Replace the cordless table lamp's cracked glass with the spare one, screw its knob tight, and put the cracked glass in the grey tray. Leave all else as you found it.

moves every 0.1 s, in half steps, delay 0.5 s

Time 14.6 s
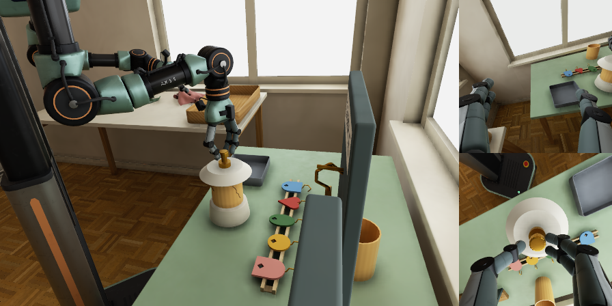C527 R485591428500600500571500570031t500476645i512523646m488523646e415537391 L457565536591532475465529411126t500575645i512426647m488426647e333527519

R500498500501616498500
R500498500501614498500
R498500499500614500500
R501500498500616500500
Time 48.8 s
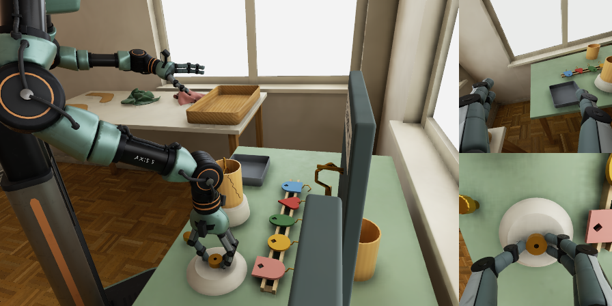C527 R477636378501600500595499469032t500475646i512523647m488525647e418529356 L457565536591532475465529411126t500575645i512426647m488426647e333527519

R501444507505500498500t500490500i500510500m500509500
R501428521513500497500t500482500i500518500m500518500
R503422538522500493500t500476500i500525500m500525500
R504424554529500492500t500480500i500523500m500523500
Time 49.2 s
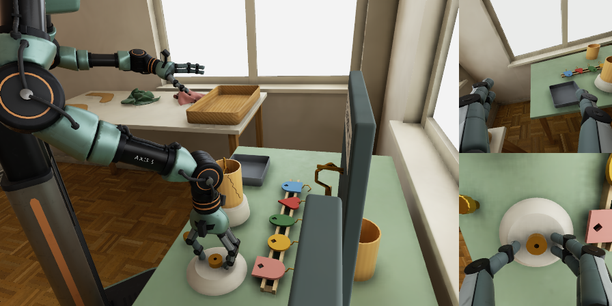C527 R477635378501600500595499469048t500467646i512532647m488532647e418529356 L457565536591532475465529411126t500575645i512426647m488426647e333527519

R505428561532500490500t500486499m500515499
R506432564533500488500
R506430564535500489500
R506430564535500489500t500498500
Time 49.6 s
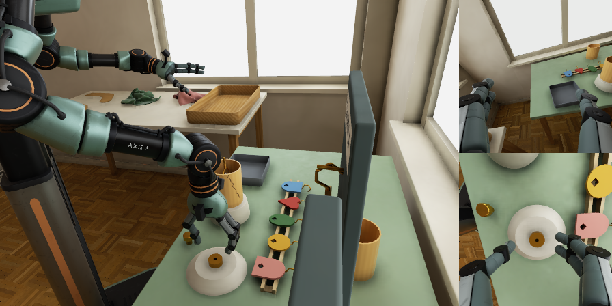C527 R478623381502600505595500469071t500455646i512543647m488543647e416524349 L457565536591532475465529411126t500575645i512426647m488426647e333527519

R506434564535500489500
R507436564535500489500
R507446564532498490500
R509462565530498491500
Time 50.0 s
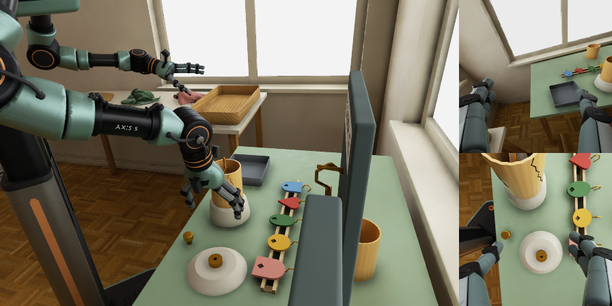C527 R479608395510595528595499469106t500438645i512562647m488562647e415517340 L457565536591532475465529411126t500575645i512426647m488426647e333527519

R509490552519500494500
R508514533
R503518515503500499500
R500510504
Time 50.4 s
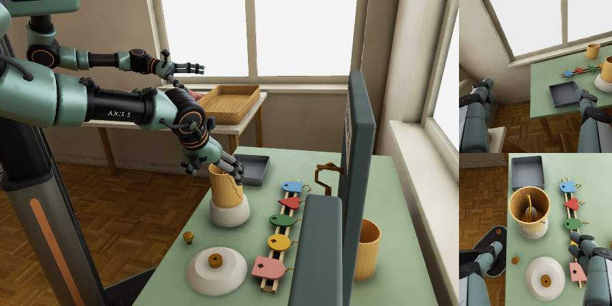C527 R481594409517585550595500469109t500437645i512562647m488562646e415511334 L457565536591532475465529411126t500575645i512426647m488426647e333527519

R498502499
hold
Rt500501500i500499499m500499500
R502510505
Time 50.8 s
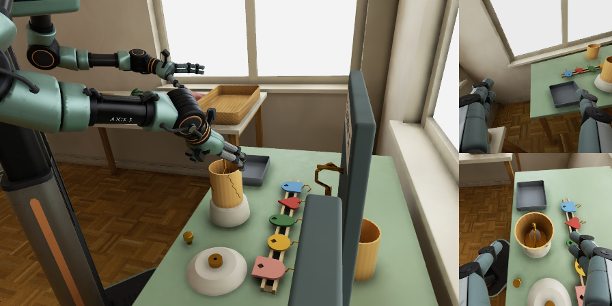C527 R483593418520578560595500469109t500437645i512562647m488562646e413516339 L457565536591532475465529411126t500575645i512426647m488426647e333527519

R503526515t500501500i500499500
R509546527
R511560535t500501500i500497500m500498500
R510556537t500510500i500489500m500489500
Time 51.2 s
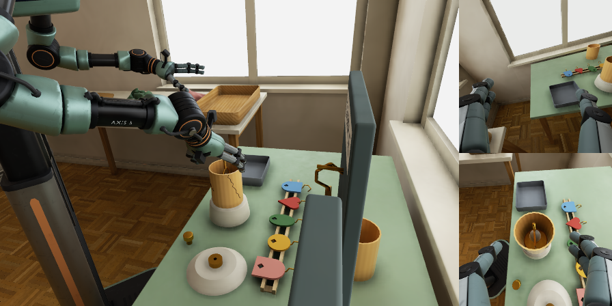C527 R483594419520578560595500469109t500437645i512562647m488562646e412517341 L457565536591532475465529411126t500575645i512426647m488426647e333527519

R509542531t500512500i500488500m500487500
R505522516i500488500m500488500
R500508504t500506500i500488500m500488500
Rt500494500i500499500m500499500
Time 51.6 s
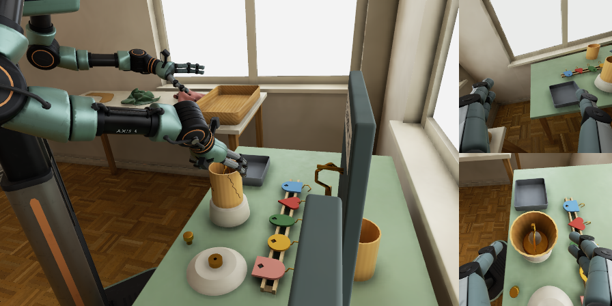C527 R484601423520577560595500469107t500437645i512561647m488561646e411522347 L457565536591532475465529411126t500575645i512426647m488426647e333527519

R498500499t500501501i500496500m500496500
Rt500510501i500493500m500493500
Rt500515501i500488500m500488500
hold
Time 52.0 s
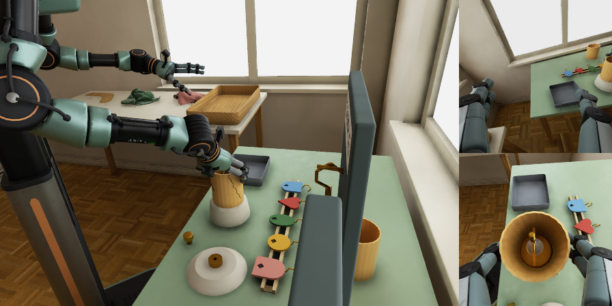C527 R486609428520578560595500469085t500447645i512550646m488550646e411529359 L457565536591532475465529411126t500575645i512426647m488426647e333527519

Rt500518499i500484499m500484499
Ri500484499
R498488499
R498472499
